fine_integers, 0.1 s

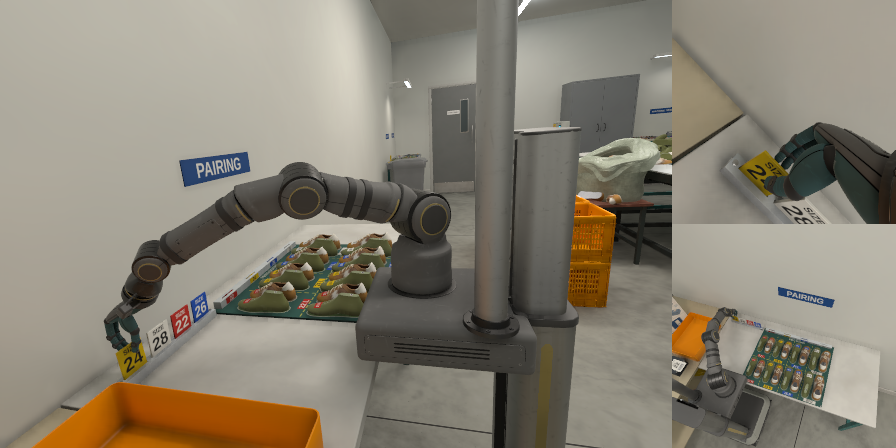R 651 246 80, 0 0 -100, 100 -1 0, 20, tips 13 22 105, 18 54 105, 4 55 105. Base. Camera 30 733 464, 27 -93 -24, -96 -26 -9
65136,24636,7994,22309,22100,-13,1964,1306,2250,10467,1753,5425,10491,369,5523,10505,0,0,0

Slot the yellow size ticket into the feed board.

65048,24630,6625,22303,22094,-7,1839,1305,2368,10484,1753,5477,10538,368,5474,10554,-2,-2,0
